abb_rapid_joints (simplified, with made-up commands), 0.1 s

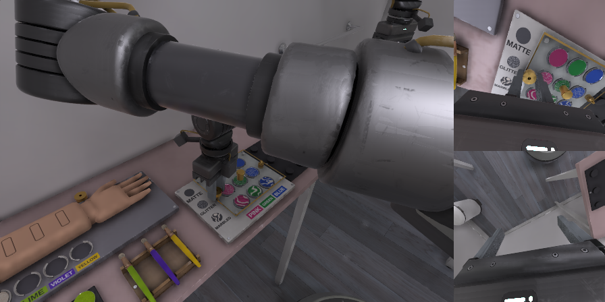R joints 120 36 -117 109 -75 20 159, 506 -279 231, 0 0 -100, 0 100 0, 110. L joints 95 46 -118 121 -67 -9 11, 421 310 38, 0 0 -100, 48 -88 0, 25. Torso joints 722. Base. Camera 20 497 521, 69 -37 -63, -45 -89 2
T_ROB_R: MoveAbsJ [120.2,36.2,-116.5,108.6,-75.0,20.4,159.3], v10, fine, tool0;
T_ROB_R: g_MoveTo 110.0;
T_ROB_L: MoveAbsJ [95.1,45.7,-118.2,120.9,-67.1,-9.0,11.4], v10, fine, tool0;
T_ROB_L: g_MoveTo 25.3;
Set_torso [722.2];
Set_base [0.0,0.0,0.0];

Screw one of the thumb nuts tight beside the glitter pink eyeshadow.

T_ROB_R: MoveAbsJ [120.2,36.2,-116.5,108.5,-75.0,20.3,159.4], v30, fine, tool0;
T_ROB_L: MoveAbsJ [95.7,45.8,-118.8,121.2,-66.5,-8.9,-20.4], v30, fine, tool0;
T_ROB_L: g_MoveTo 17.4;
Set_torso [721.0];
Set_base [0.2,0.0,0.0];
